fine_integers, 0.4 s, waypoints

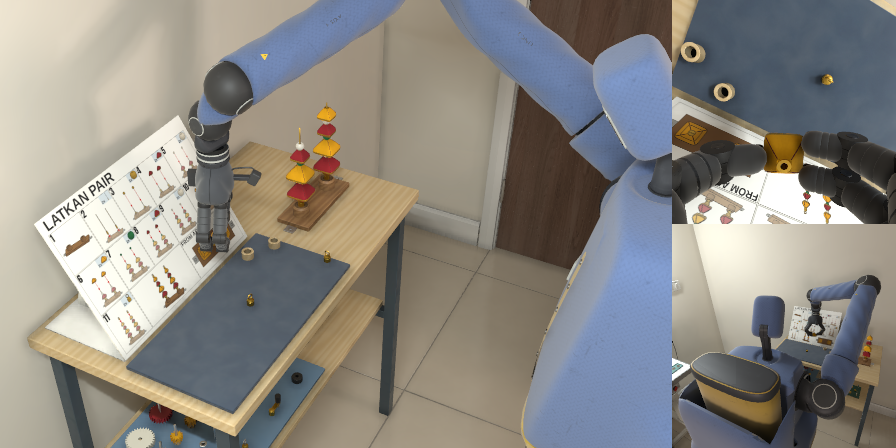R 814 63 886, 0 2 -100, -40 92 1, 26, tips 0 -26 158, 15 23 160, -15 23 160. Base. Camera -3 1176 1945, 36 -71 -60, -89 -46 1
81438,6305,88581,-6335,30705,222,2629,0,-2558,15830,1517,2317,16010,-1517,2325,16016,0,0,0

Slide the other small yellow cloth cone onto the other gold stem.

81207,-6517,95867,-3411,31252,122,1140,0,-2228,15668,1517,2001,15893,-1517,2108,15890,0,-6,0
